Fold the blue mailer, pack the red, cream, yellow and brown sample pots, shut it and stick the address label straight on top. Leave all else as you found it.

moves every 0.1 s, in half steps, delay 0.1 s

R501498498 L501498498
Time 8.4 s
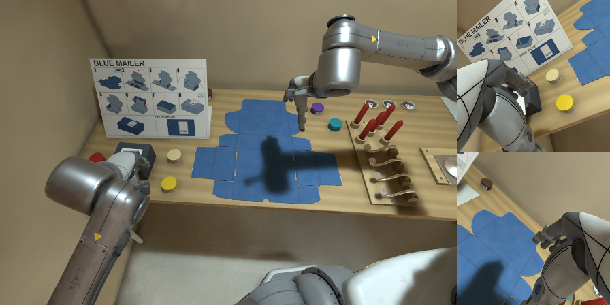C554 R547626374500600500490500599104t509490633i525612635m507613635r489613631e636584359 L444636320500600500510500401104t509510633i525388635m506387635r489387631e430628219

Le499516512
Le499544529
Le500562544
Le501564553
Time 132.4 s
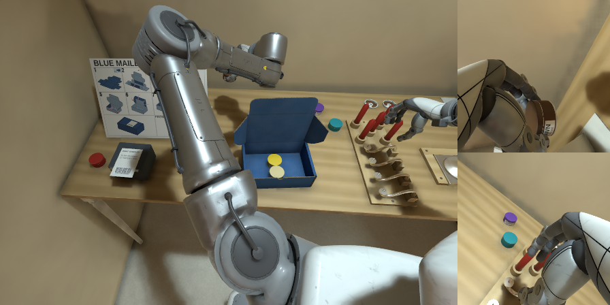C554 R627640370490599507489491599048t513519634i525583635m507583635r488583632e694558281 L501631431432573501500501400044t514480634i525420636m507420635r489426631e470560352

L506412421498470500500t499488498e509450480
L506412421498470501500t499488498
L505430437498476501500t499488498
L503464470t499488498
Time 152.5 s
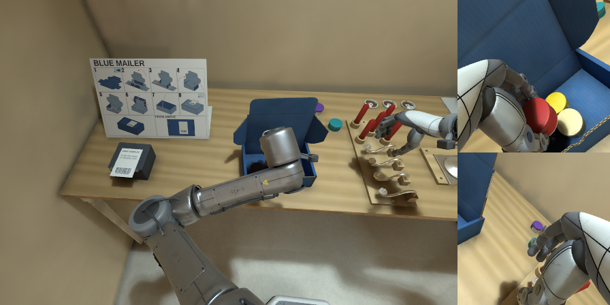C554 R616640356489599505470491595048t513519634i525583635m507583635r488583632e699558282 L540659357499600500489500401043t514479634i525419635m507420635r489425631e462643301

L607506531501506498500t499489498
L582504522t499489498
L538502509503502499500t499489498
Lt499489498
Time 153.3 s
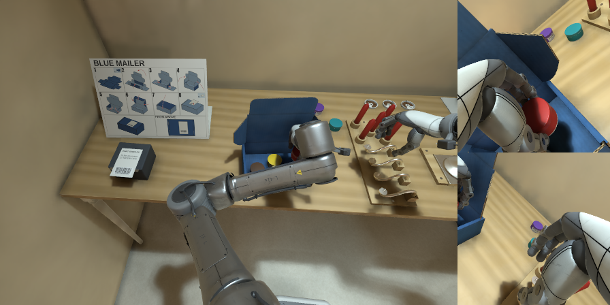C554 R616640356488599505470491595048t513519634i525583635m507583635r488583632e699558282 L557660362500600500486500401043t514479634i525419635m507420635r489425631e476644309

L497500501t499489498
L496500500t499489498
Lt499489498
Lt499489498
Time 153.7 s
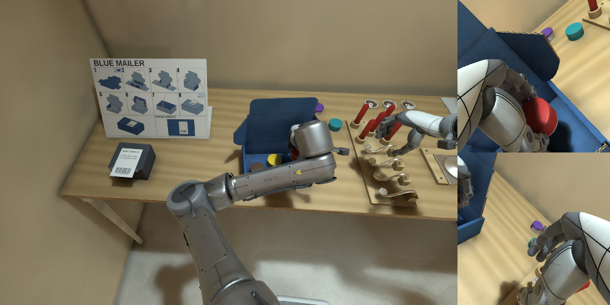C554 R616640356488599505470491595048t513519634i525583635m507583635r488583632e699558282 L557660362500600500486500401043t514479634i525419635m507420635r489425631e476645309

Lt499489498
L501502498t499489498
L501532498t499489498
L501568498t499489498
L501584498t499489498e493536472
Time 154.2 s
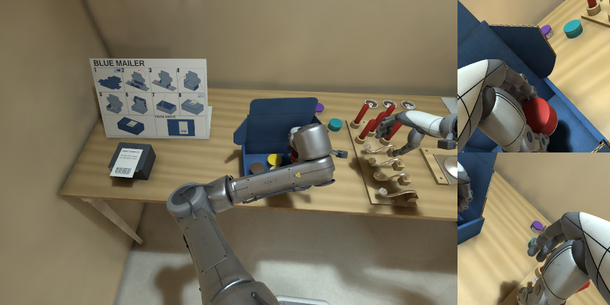C554 R616640356488599505470491595048t513519634i525583635m507583635r488583632e699558282 L557668363500600500486500401043t514479634i525419635m507420635r489425631e475648307

L501580498t499489498
L499560497t499489498
L500540496t499489498
L499518497t499489498
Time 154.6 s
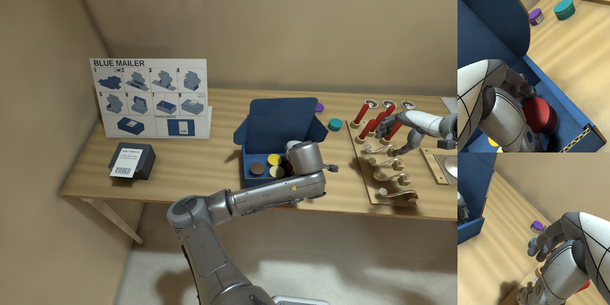C554 R616640356488599505470491595048t513519634i525583635m507583635r488583632e699558282 L557682362500600500486500401043t514479634i525419635m507420635r489425631e475654302

Lt499489498
Lt499488498i499507499
Lt499488498
Lt499488498
Lt499488498e510518492
Lt499488498e524538482
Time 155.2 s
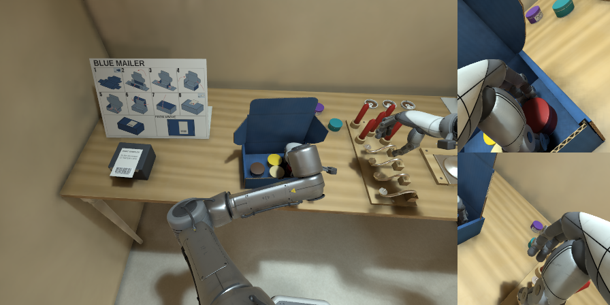C554 R616640356488599505470491595048t513519634i525583635m507583635r488583632e699558282 L557683362500600500486500401043t514479634i525419635m507420635r489425631e475656301

Lt499489498e526540481
Lt499489498
Lt499489498
Lt500488498
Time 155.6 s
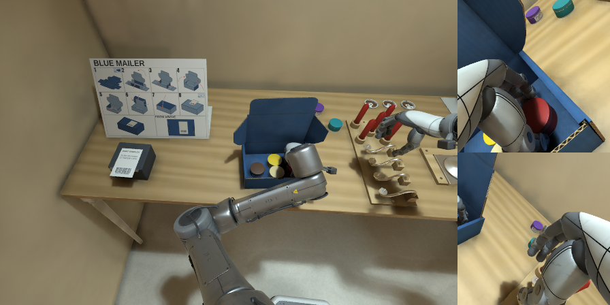C554 R616640356488599505470491595048t513519634i525583635m507583635r488583632e699558282 L557683362500600500486500401043t514479634i525419635m507420635r489425631e479661298

Lt500488498
Lt500488498
Lt500488498
Re511530505 Lt500489498
Re524558505 Lt500489498
Re526570505 Lt500489498
